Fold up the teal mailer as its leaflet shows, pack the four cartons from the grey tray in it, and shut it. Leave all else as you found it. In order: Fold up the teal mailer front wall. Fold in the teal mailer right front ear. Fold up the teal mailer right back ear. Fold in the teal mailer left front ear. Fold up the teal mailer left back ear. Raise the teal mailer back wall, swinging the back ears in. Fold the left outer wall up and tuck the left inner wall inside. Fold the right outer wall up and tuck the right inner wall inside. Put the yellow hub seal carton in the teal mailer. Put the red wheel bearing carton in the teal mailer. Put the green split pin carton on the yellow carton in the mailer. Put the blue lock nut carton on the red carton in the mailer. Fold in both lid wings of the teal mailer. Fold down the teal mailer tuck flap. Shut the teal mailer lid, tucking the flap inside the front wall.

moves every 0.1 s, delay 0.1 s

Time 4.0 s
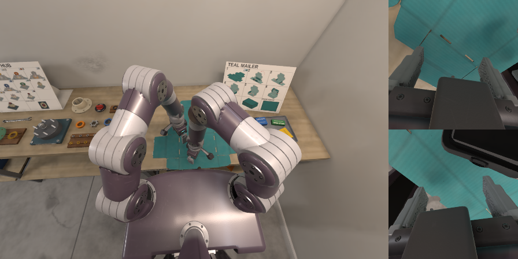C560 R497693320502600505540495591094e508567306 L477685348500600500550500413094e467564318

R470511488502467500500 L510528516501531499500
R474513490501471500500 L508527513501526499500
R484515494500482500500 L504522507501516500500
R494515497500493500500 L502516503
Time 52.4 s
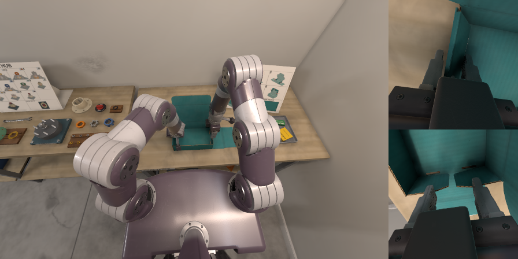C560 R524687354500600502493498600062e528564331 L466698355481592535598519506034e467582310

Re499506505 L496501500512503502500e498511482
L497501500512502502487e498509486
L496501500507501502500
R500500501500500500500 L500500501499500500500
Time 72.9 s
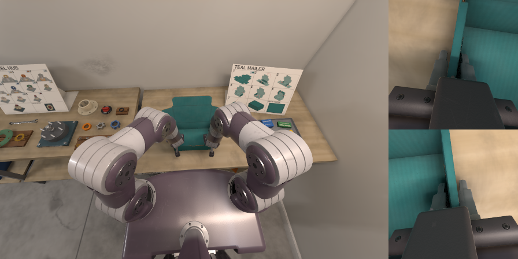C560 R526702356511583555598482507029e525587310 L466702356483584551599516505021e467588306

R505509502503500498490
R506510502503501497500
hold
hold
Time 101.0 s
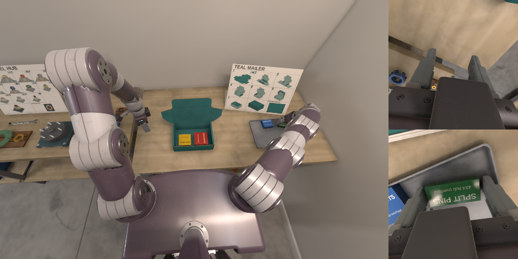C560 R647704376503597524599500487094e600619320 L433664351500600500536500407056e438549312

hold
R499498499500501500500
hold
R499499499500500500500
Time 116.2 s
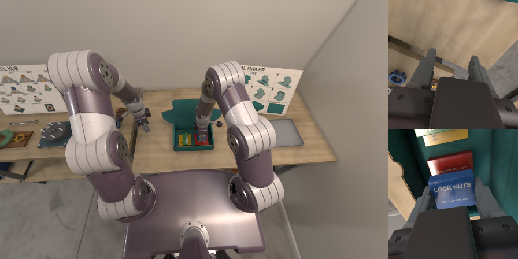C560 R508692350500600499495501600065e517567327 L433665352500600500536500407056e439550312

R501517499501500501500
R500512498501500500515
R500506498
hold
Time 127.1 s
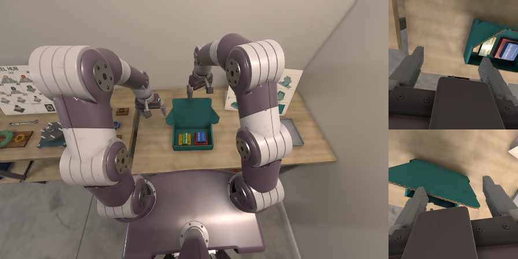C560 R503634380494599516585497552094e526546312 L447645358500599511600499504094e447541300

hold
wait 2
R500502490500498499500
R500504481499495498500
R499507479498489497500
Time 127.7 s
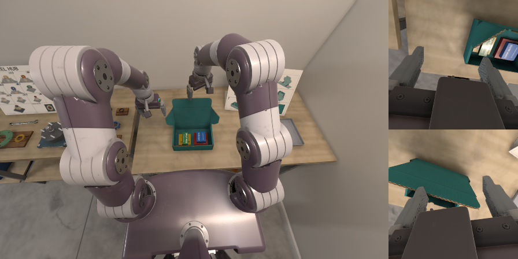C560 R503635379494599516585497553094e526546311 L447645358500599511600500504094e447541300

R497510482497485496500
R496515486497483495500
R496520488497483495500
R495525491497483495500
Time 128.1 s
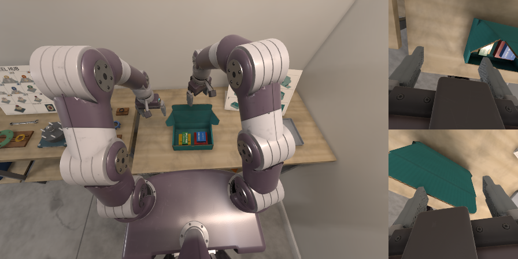C560 R501635372494599511572497569094e525544310 L447645358500599511600500504094e447541301

R495526496498483494500
R494521498498482495500
R494519497498483496500
R494520498498485497500
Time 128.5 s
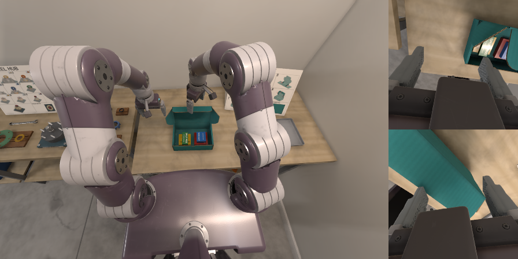C560 R499644368497600503551498586094e522548313 L447645358500599511600500504094e447541300

R495522500498487498500
R495522505499488499500
R494521508500488499500
R494516503501489500500
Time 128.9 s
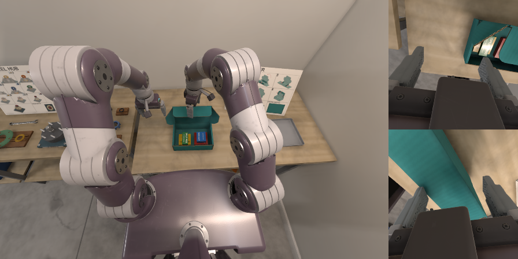C560 R497653369500600499532501595094e519554319 L447645358500599511600500504094e447541300

R493510496501491500474
R494506493501492500500
R494506495501491500462
R496506499501489500500
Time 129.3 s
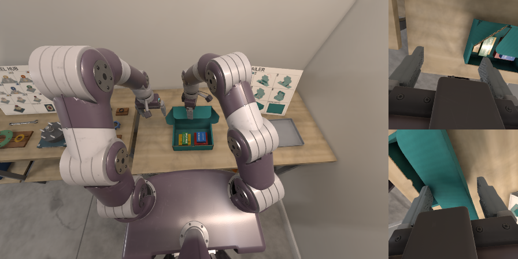C560 R494658369501600499518501598068e516557320 L447645357500599511600500504094e447541300

R496508502501487500481
R497508505501488501500
R498507505500492500500
R500504503500496500500
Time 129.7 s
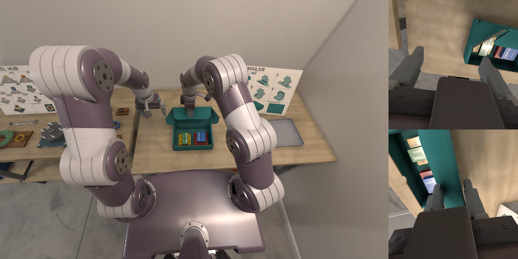C560 R492661369500600499500501600035e515559321 L447645358500599511600499504094e447541300

R501501501501499500500
hold
R501500499500500500490
R501500499500500500490
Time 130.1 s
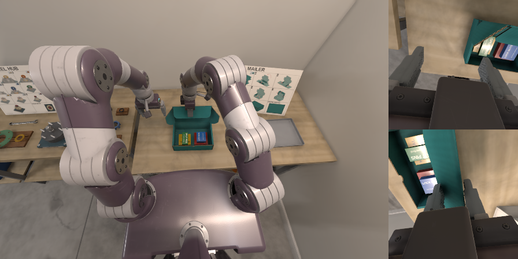C560 R492662370500600499497501600035e515560322 L447645358500599511600499504094e448541300

R501500500501500500490
R501500500501500500490
R501500499500500500491
hold
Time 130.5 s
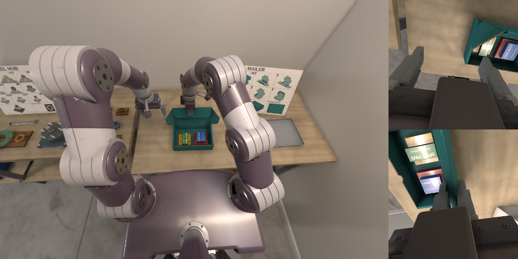C560 R492662370500600499497501600017e515560322 L447645358500599511600499504094e448541300

R501499499501500500527
R501497498
R501492497500500500540
R501484497500502500519
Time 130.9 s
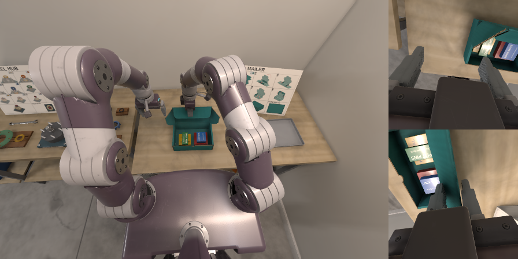C560 R492661370500600500497500600038e515560321 L447645357500599511600499504094e448541300

R502476497500504500513
R502468497500506500500
R503465497500508500500
R502477497
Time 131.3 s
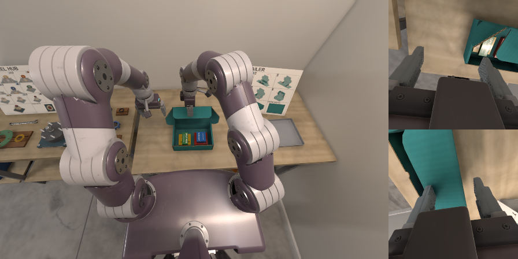C560 R492652369500600499503501600066e517555318 L447645357500599511600499504094e447541300

R501492498
R500499499500500500500
hold
R501499499
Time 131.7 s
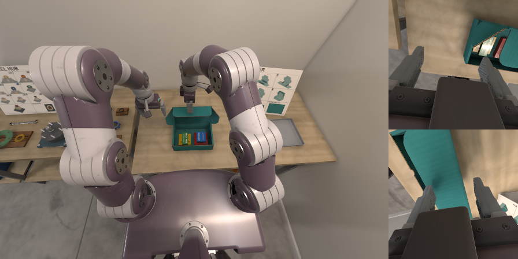C560 R493646369500600500507500600066e518552316 L447645358500599511600499504094e447541300

hold
R503499499500503500508 L501499500
R514499502500515500500 L504498506499498498500
R526498505500528501508 L507498513497495496500
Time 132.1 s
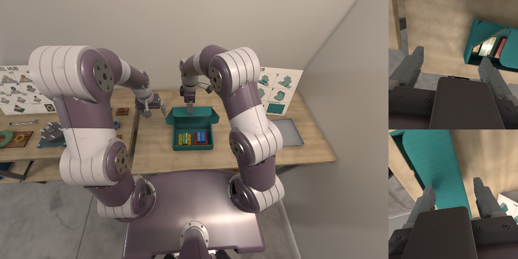C560 R493646369500600499509500600074e518552316 L447645358500599511600499504094e447541300

R532498506500534501500 L509498516497494496500
R532498506500535500507 L509498516497494496500
R531497505500535500500 L509498515497494495500
R529497505500535501504 L508498515498494495500
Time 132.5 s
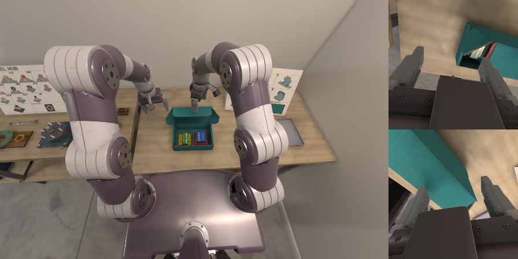C560 R505646371499600500553501585089e524550316 L451644364505600506599494512094e447544305

R525497504499534502500 L508498515498494495500
R521498504498534503500 L508497515497494495500
R517499505497534504500 L509498515497493496500
R514500505496534506500 L510499515498493496500
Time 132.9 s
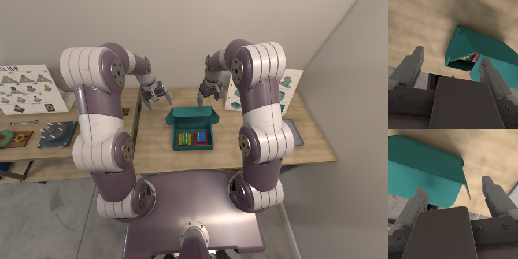C560 R516645374496600499589504546093e531550317 L454644371512599502597487521094e447548312

R512499505496534507500 L513499513500493495500
R511499504496534507500 L516500509502492495500
R510500504496534507500 L517502505501491497500
R509500504496531507500 L517503502500492497500
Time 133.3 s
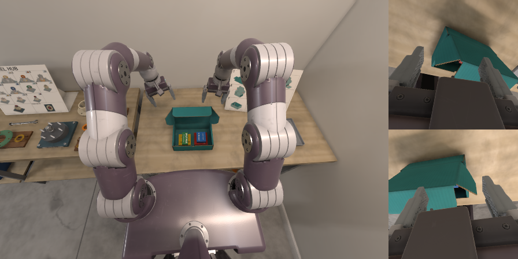C560 R522645376486599498599514495093e536551319 L460644377519598503593481533094e448552315

R505499503498519504500 L511501501500495498500
hold
L499499499
R499499498
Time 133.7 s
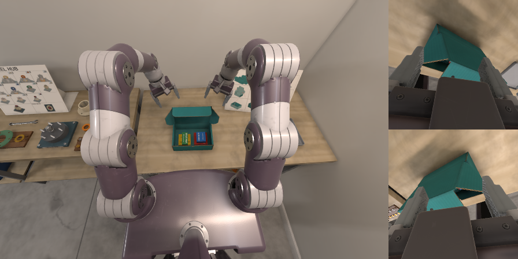C560 R524645378479598499592519465093e539551319 L464645378521598504589479540094e449553316

R500499498500500500500
hold
L500499498
hold
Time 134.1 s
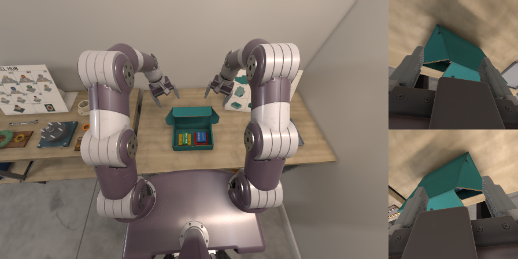C560 R524645378479598499592519465093e539551319 L464645378521598504589479540094e450553316

hold
R498515496500501501500 L501514495499499499500
R496529492500502501500 L503528491497498499500
R494532490500502501500 L506532490497498499500
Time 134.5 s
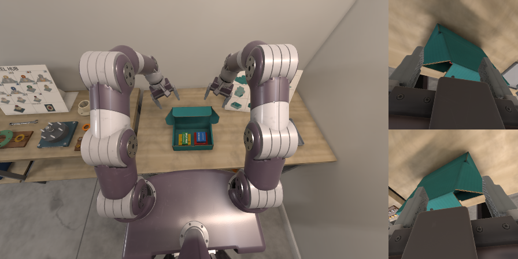C560 R524650377478598499591520464093e539552321 L465649377522598503589479541094e449553317

R491525490500502502500 L510527490498498498500
R486515488 L514516489
R483506487500501502500 L518506487500499498500
R481502486500501502500 L520501488500499498500
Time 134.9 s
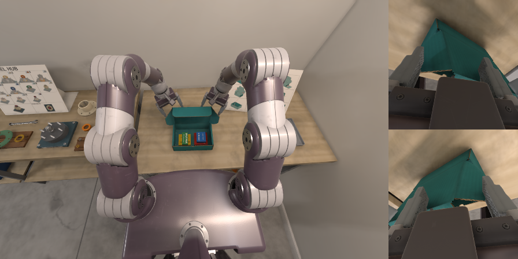C560 R519659372476597499590522462093e537555322 L470659372523597501587479544094e451557319

R481502486500501502500 L520502488500499498500
R486505483 L515505484
R493509479 L508508479
R498512477 L504512477
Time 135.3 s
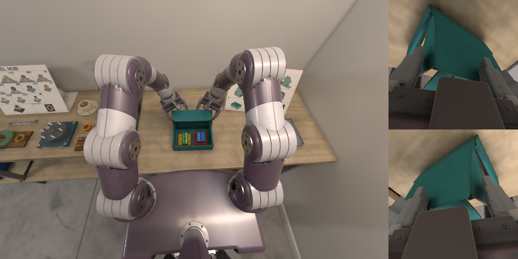C560 R512661366475597500589523461093e534554320 L477661367525597501586477545094e455556318

R500515476 L502515476
R500519478 L501518478
R500521480 L501520481
R500523483 L500521484
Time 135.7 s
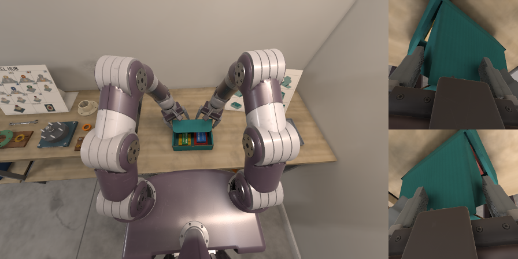C560 R512668357474596500589524461093e533554319 L477668358526597501586477545094e456556317

R501524486500499498500 L500522486500501501500
R501522488500497497500 L500521489500502502500
R501519490500497497500e497507504 L500518490500503503500e506509510
R500511493 L500510494
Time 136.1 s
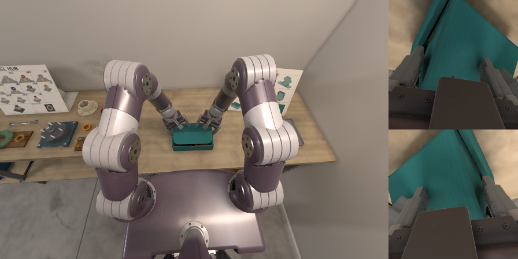C560 R512678352476597500590522463093e532559321 L477678352524597501588478543094e457560318

R500504497500499499500
hold
hold
hold
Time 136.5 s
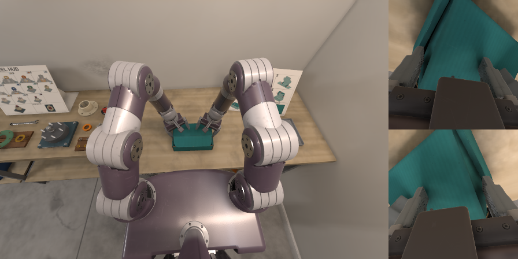C560 R512681351477597500591522464093e531561322 L477681351523597500588479542094e458562320

R500499501501494496500 L494490497501501501500
R500498503502489492500 L489482494501503502500
R499498504502487491500 L493480488501508505500
R499498504502487491500 L499482483501512507500
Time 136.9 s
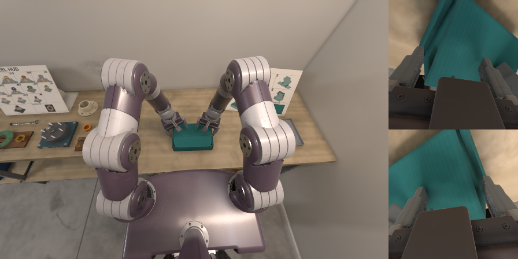C560 R512680352484599499595516474093e529561322 L475676350520598501590481538094e457559318

R501497504502486491500 L503484481501514509500
R501497504502486491500 L504485480501515509500
R501497504501487491500 L504486478501515509500
R500497504501488491500 L503488475501514508500
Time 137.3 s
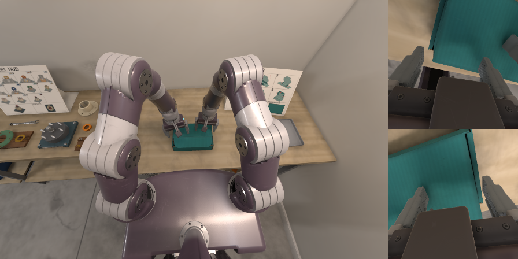C560 R513679354496600500600504494093e525560323 L476669342508600500598492518094e461551311

R500498502501492494500 L503497467500510506500
R500500500501497498500 L503509461500506504500
L502522467500503502500
L501531477
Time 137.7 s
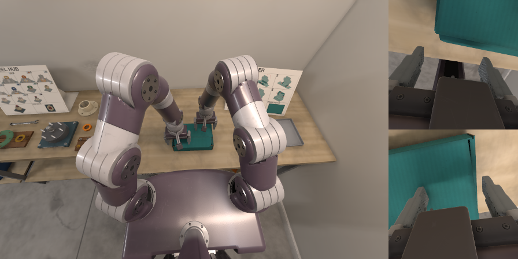C560 R513679355503600501600497504093e522560323 L477670328500600501600500504094e466547304

L500535487
L500532494
L500520497
hold
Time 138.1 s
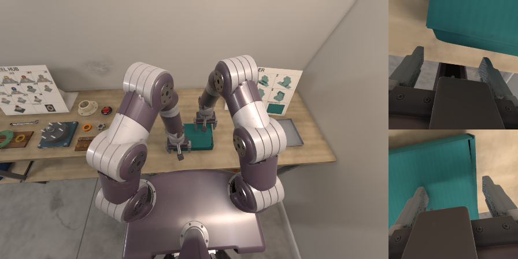C560 R513679355503600500600497504093e522560322 L477685323500600500600500504094e472557311

hold
hold
R501500499 L499500507
R502500499 L498501514
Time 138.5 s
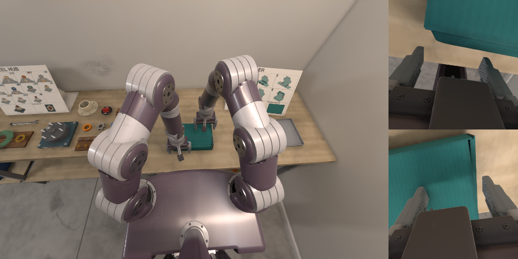C560 R513679355503600501600497504093e522560323 L477685324500600500600500504094e472559312

R502501499 L498501514
L499501513
R501501498 L500501513
R501502498 L500501512
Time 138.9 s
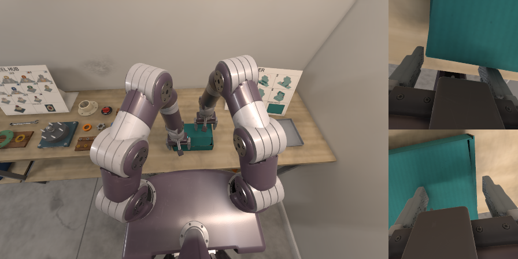C560 R513679355503600501600497504093e522560323 L477686330500600500600500504094e471560315

R501506496 L500501506
R501510494 L500501499
R501513494 L500499491
R501516494 L501495484
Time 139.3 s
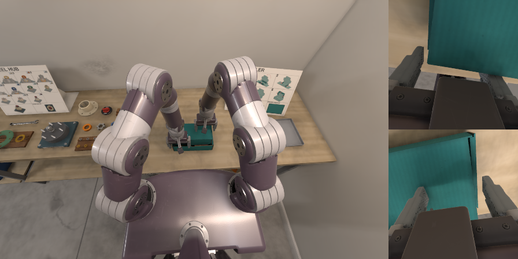C560 R513682354502600501600498504093e522562323 L477687332500600500600500504094e470562316

R501514495 L501489481500500500500
R501510497 L501484482
R500508497 L501483483
R500508498 L500484485
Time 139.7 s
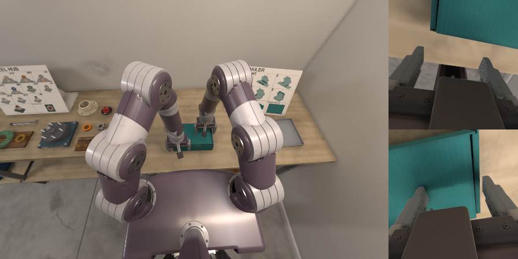C560 R513687353503600501600497503093e521565325 L477682324500600500600500504094e471557311

R500508498500500498500 L500490491
R500507498 L500497496
hold
hold
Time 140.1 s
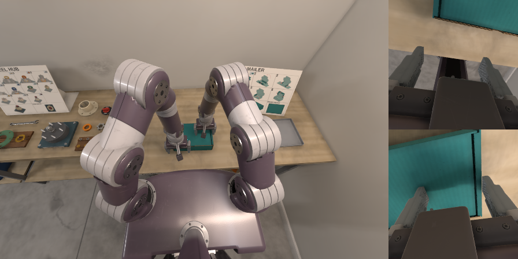C560 R513689353503600501600497503092e520568327 L477678322500600500600500504094e470553307

hold
hold
hold
R502487497 L499485500
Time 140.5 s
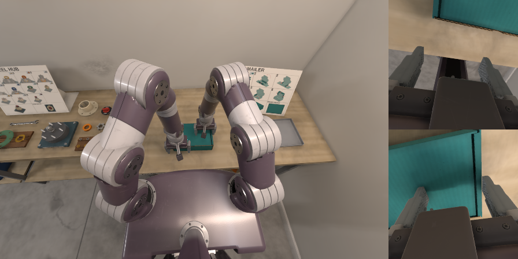C560 R513689353503600501600497503092e520568327 L477679322500600500600500504094e470553308

R506471495 L497473500
R515464488 L488471500
R526469480500500500500 L478477503
R532474476 L471484506500500500500
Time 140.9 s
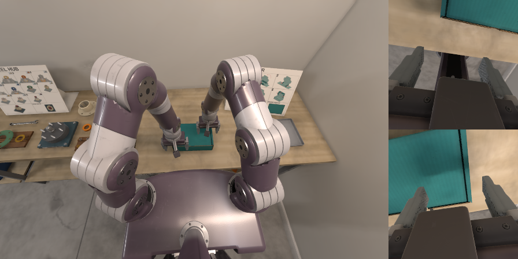C560 R518678349504600501600496504093e523559321 L474669322500600500600500504094e466546301

R535476475499500501500 L466489508
R535477476499500501500 L464490509
R536477475500500501500 L464490508
R536477473500500501500 L464491507
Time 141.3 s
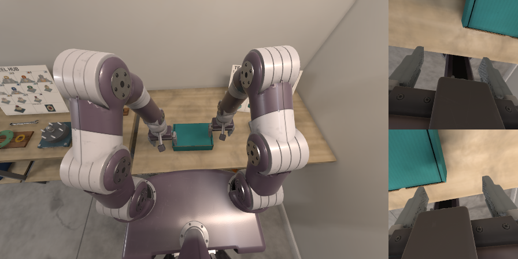C560 R532668339501600501600499504093e534548312 L459664326501600500600499504094e455542299

R533479475 L466491506
R520487485499500500500e512488487 L479494504e491498497
R508495494 L492498501
L498500501500500500500
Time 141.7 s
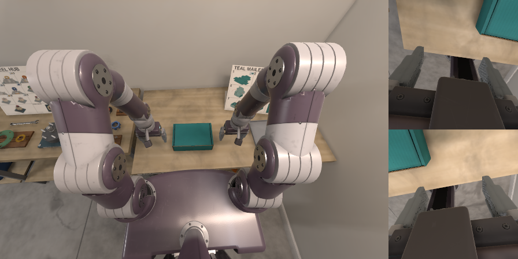C560 R543662331499600501600501504093e542541303 L448661329500600500600500504094e447541298

hold
hold
hold
hold
